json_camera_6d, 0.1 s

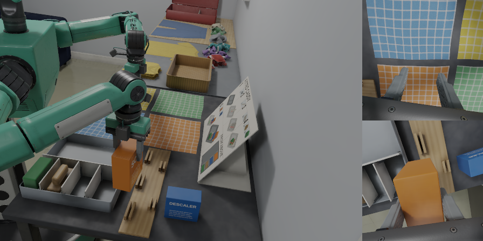R -150 95 802, -9 84 53, 97 20 -15, 53. L -198 -139 1203, -11 84 54, 28 -49 82, 49. Base. Camera 1523, 11 -84 -53
{"right": {"position": [-0.150, 0.095, 0.802], "rotation": [0.231, -0.497, 0.836, 0.968, 0.200, -0.149], "gripper": 0.053}, "left": {"position": [-0.198, -0.139, 1.203], "rotation": [-0.953, -0.241, 0.184, 0.283, -0.494, 0.822], "gripper": 0.049}, "base": [0.000, 0.000, 0.000]}

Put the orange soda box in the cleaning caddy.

{"right": {"position": [-0.192, 0.085, 0.807], "rotation": [0.172, -0.510, 0.843, 0.981, 0.170, -0.097], "gripper": 0.050}, "left": {"position": [-0.198, -0.139, 1.202], "rotation": [-0.953, -0.241, 0.184, 0.283, -0.494, 0.822], "gripper": 0.049}, "base": [0.000, 0.000, 0.000]}
